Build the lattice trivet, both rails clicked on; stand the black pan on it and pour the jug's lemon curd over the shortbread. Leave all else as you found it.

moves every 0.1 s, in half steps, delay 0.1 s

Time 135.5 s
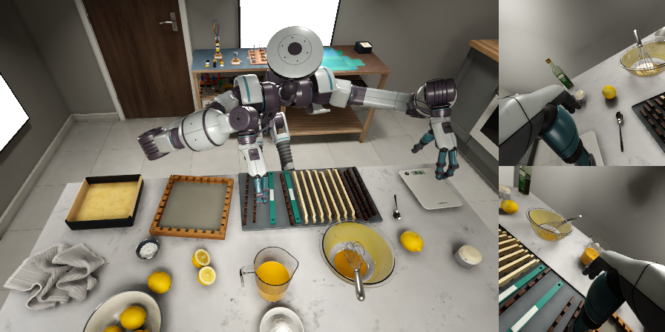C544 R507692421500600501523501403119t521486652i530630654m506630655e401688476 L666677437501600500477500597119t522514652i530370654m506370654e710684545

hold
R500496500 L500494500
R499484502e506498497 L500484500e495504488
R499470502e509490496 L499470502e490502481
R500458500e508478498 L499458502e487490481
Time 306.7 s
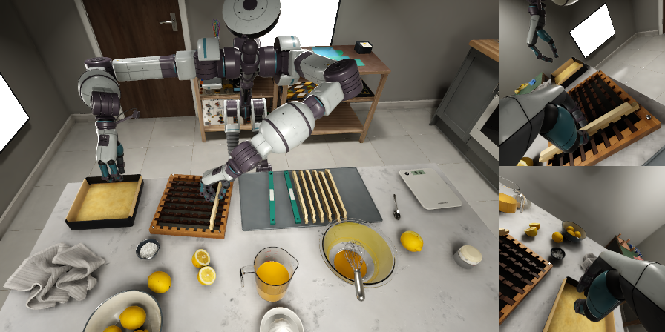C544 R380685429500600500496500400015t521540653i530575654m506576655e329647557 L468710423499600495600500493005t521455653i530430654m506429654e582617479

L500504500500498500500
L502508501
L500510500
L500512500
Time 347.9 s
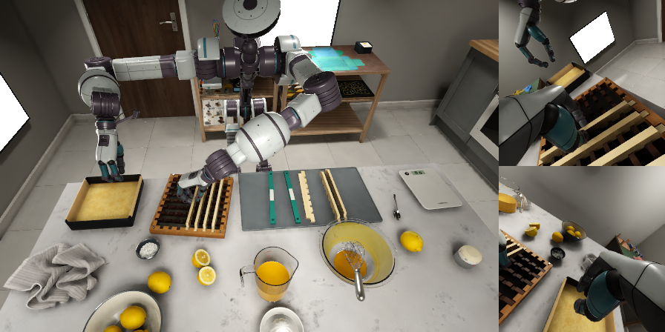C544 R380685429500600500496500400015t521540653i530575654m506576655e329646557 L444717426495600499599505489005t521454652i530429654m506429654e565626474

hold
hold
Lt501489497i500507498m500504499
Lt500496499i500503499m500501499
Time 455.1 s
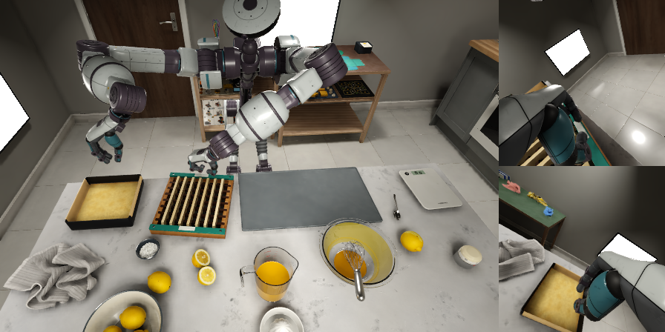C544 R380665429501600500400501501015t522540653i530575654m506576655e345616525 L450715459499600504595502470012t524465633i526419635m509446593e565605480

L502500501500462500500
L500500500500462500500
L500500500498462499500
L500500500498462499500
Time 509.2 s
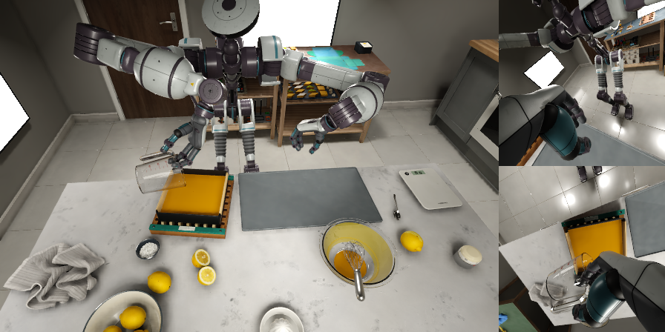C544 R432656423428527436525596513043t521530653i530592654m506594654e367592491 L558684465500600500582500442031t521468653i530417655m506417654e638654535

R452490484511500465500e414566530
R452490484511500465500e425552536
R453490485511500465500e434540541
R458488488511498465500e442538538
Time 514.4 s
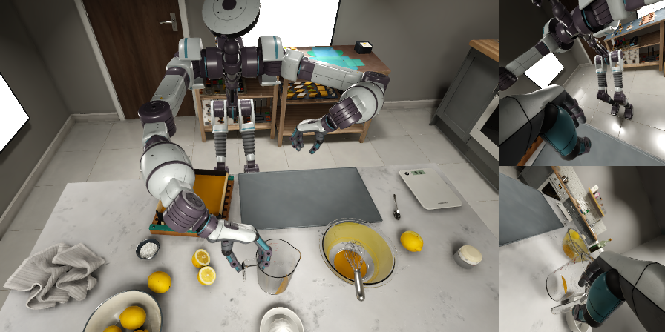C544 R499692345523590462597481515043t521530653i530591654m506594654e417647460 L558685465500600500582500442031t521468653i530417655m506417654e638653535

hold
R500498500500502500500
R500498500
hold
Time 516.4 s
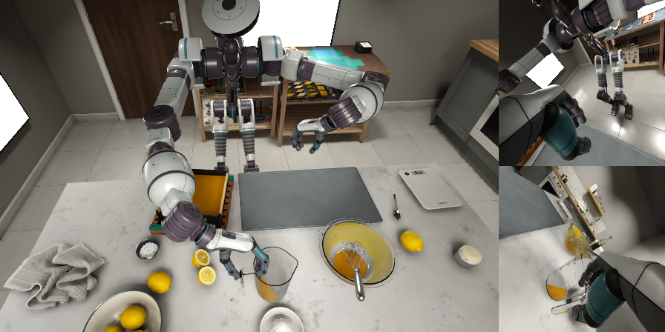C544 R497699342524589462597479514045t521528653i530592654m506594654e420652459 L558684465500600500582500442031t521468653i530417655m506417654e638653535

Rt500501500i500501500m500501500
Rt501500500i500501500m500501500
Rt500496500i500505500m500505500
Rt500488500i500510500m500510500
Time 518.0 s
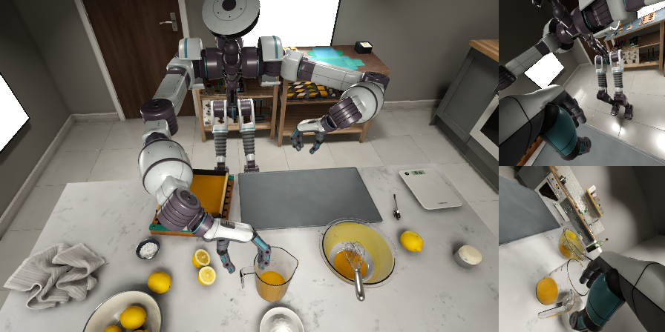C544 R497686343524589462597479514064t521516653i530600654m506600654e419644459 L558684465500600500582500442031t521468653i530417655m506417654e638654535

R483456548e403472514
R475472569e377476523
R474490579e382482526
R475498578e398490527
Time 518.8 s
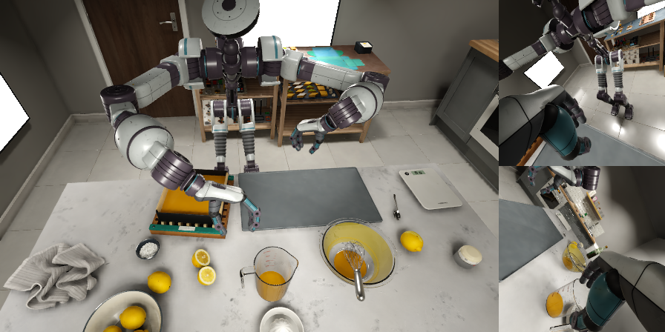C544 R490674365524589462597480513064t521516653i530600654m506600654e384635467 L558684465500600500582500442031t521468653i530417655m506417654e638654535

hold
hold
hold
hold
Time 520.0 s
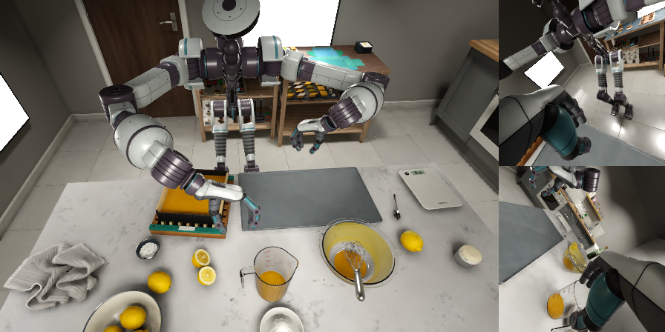C544 R490674366524589462597479514064t521516653i530600654m506600654e383635467 L558684465500600500582500442031t521468653i530417655m506417654e638654535

hold
hold
hold
hold
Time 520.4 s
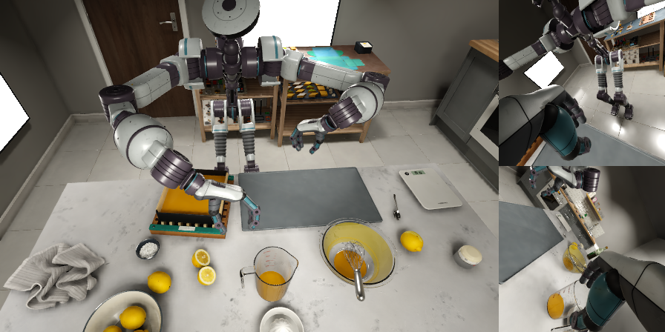C544 R490674366524589462597479514064t521516653i530600654m506600654e383635467 L558684465500600500582500442031t521468653i530417655m506417654e638654535

hold
hold
hold
hold
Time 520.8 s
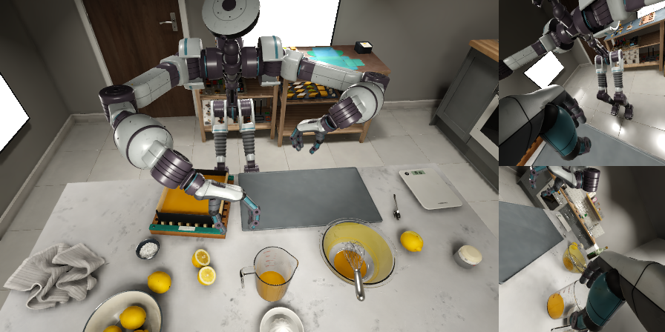C544 R490674366524589462597479514064t521516653i530600654m506600654e383635467 L558684465500600500582500442031t521468653i530417655m506417654e638654535

hold
hold
hold
hold
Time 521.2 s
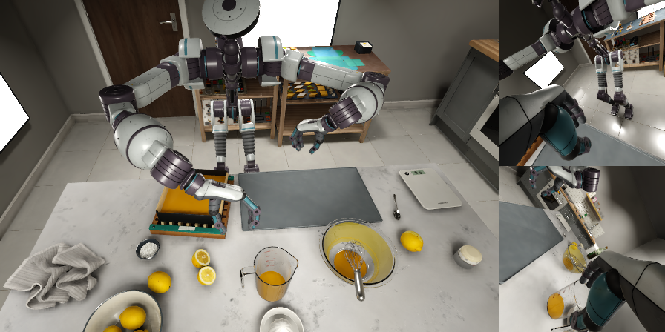C544 R490674366524589462597479514064t521516653i530600654m506600654e383635467 L558684465500600500582500442031t521468653i530417655m506417654e638654535

done
